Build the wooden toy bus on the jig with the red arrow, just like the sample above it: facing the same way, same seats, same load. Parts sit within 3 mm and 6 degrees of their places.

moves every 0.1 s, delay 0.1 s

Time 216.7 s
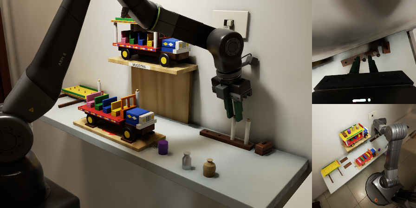C518 R559587473523596516556500417024e465487449

R498520500
R499516500
R499508500
hold
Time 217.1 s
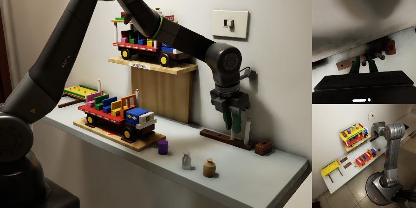C518 R559596474523596516556500417024e468490451

hold
R499499499500500500476
hold
hold
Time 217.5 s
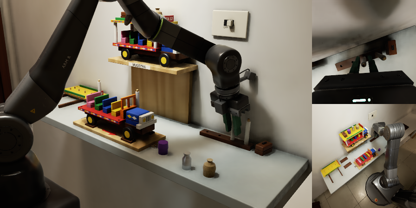C518 R559597473523596516556500417016e469490451

hold
hold
hold
R499489500
R499479500
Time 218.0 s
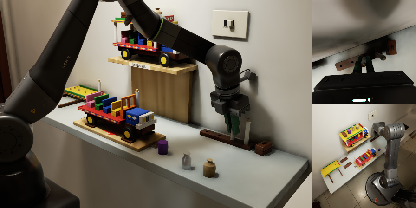C518 R559597473523596516556500417011e469490451

R497471500
R494467498500501500500
R483465493
R471465488500502500500
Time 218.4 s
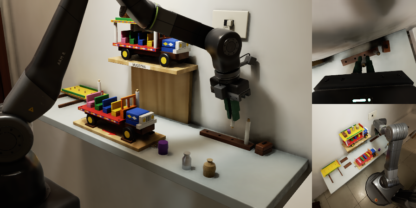C518 R556582472523596515555500417011e460484448

R459468483500503500500
R450471480500503500500
R446472478500503501500
R445472479499504501500
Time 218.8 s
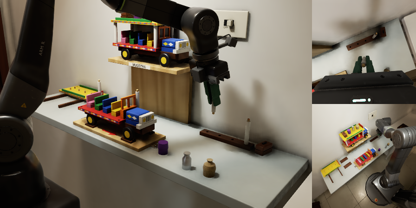C518 R538570465524596515552500415011e445476441

R444474482499504501500
R442475487500503501500
R440478495500503501500
R439482503500504501500
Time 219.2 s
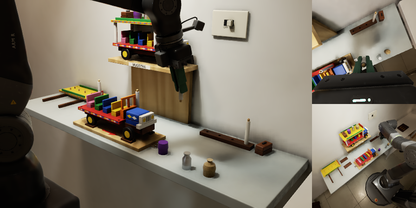C518 R511558458525596513546500411011e412469428

R439486513500504501500
R440490521500503501500
R443495529500503501500
R447499535500503501500
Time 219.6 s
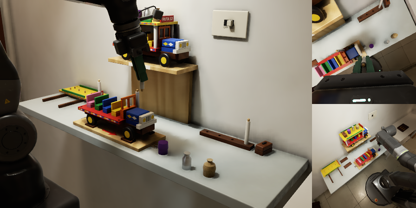C518 R487554464525596511542500409011e396471417

R449502540500502501500
R451503542501502501500
R451504543501502501500
R451504544501502501500
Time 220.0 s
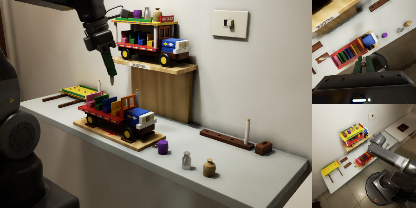C518 R465554480526596510538500407011e397473404

R451504544501503501500
R452504543
R456508540500502501500
R463513535500502501500
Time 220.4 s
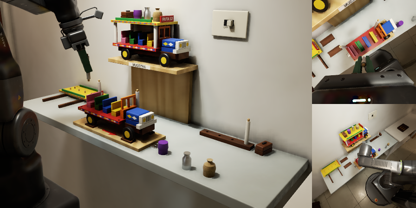C518 R444556498526596509534500406011e407471407

R477521524
R491527514
R498526507
R501521504501500500500
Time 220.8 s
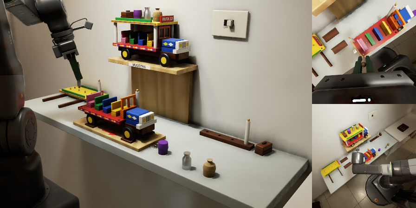C518 R436566507526596509533500406011e410470419

R501512501
hold
R500500500
hold
hold
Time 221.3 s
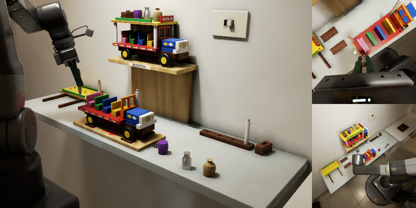C518 R436570508526596509533500406011e410469423

hold
R501500500
R502501500
hold
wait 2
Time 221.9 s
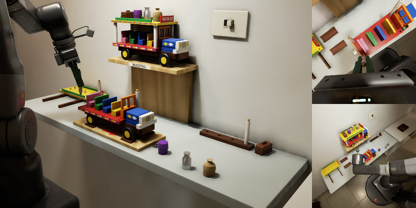C518 R437570508526596509533500406011e409469423

R499510500499500500500
R499521501
R500523501
R500520500
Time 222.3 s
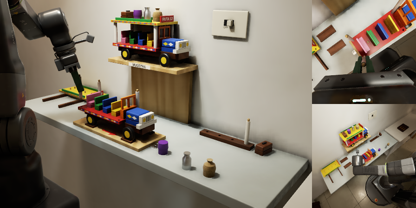C518 R436576508526596508533499406011e409469427

R500513500
R500507500
R500504500
R500503499
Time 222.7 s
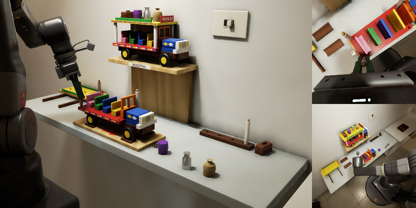C518 R436581508526596509533499406011e409469431

hold
R500500500
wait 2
R500502500
R500503500500500500514
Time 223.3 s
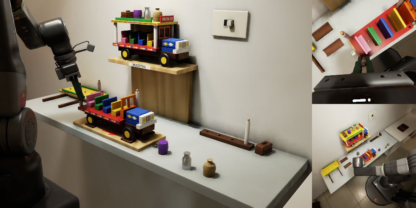C518 R436582508526596509533499406011e409469432

R500502500500500500510
hold
hold
hold
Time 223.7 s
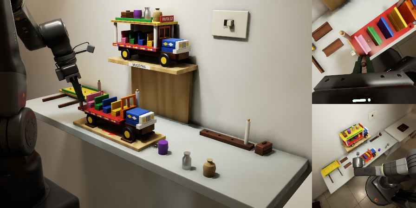C518 R436583508526596508533499406021e409469433

hold
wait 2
R501490499
R501478499
R500466499
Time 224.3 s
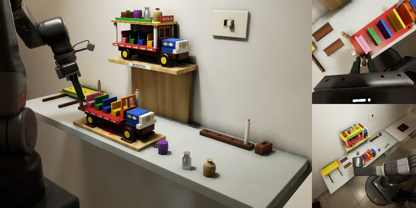C518 R436578508526596509533500406021e409469429

R502458499500500500503
R512457495500499500500
R524463489499497500500
R537474483499494500500
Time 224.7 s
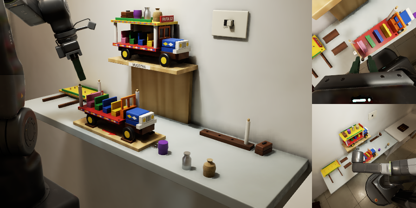C518 R440562507526596509534500406024e409470420

R546485480500493500500
R551493478500492500500
R553499477500492500500
R555503476500492500500
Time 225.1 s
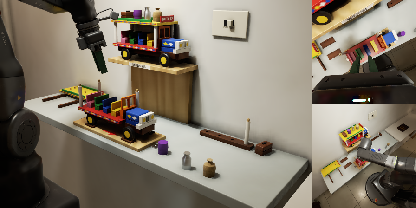C518 R463556497523597512546500411024e405470415

R556505476499492499500
R556506476499492499500
R557507477500492499500
R557508476500492499500
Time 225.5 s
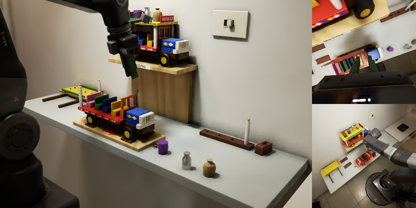C518 R484558488521597515556500417024e405470422

R557508477500492499500
R557509478500493499500
R558510479500493499500
R558510480500493499500
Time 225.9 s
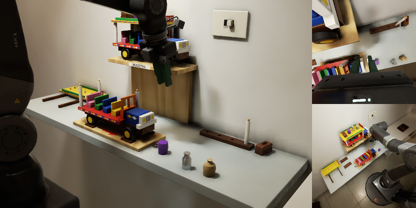C518 R513562477519596519566501425024e422470435

R558511481500494499500
R558512483500495499500
R559514484500495499500
R559515486500496499500
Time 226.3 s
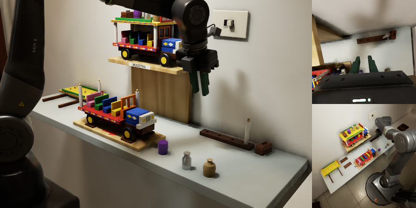C518 R539567469518596521573501431024e443476441

R557516488499497499500
R553517492500498499500
R547518495
R532517497500499499500
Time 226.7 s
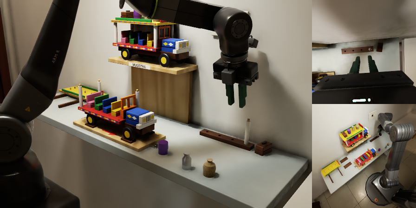C518 R563575466517596521575501434024e465486444

R516515498
R505508499
hold
hold
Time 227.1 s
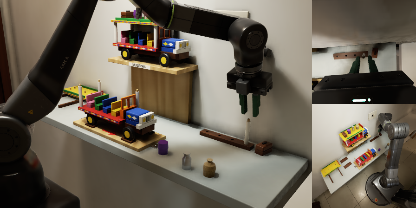C518 R567579465518596521576500435024e470490444

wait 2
R498499501
hold
R498498500
hold
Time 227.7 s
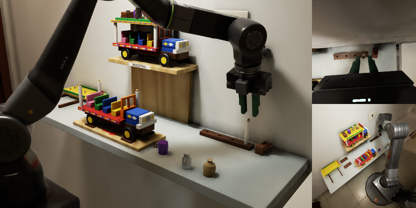C518 R567579465518596521576500435024e470489444

hold
hold
R498507501
R498515501
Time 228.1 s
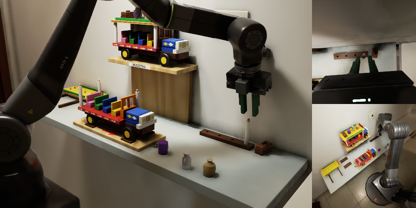C518 R567580465518596521576500435024e470490445

R498520501
R498521500
R498522500
R499522500
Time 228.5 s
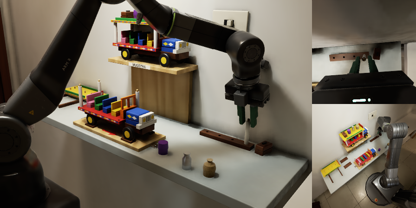C518 R567589466518596521576500435024e472491445

R499520500
R498516500
R498509500
R499502500
